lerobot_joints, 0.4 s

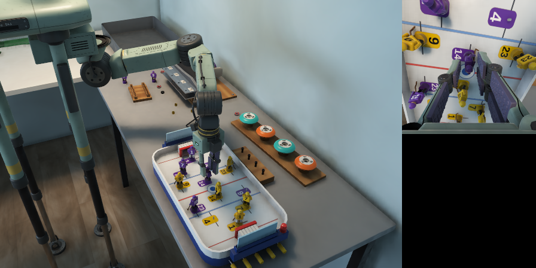R joints 20 102 92 92 -102 -87 -31, 441 -503 857, 0 0 -100, 99 16 0, 26. Torso joints 620. Base. Camera 52 -1257 1608, 35 73 -59, 90 -43 0
{"j1.pos": 20.5, "j2.pos": 102.1, "j3.pos": 92.4, "j4.pos": 92.2, "j5.pos": -101.9, "j6.pos": -87.3, "j7.pos": -31.1, "grip.pos": 22, "t1.pos": 620.4, "forward.pos": 0.0, "left.pos": 0.0, "turn_left.pos": 0.0}

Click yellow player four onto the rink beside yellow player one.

{"j1.pos": 20.6, "j2.pos": 103.1, "j3.pos": 91.0, "j4.pos": 91.5, "j5.pos": -102.9, "j6.pos": -88.8, "j7.pos": -30.8, "grip.pos": 22, "t1.pos": 620.4, "forward.pos": -0.1, "left.pos": -0.1, "turn_left.pos": 0.0}
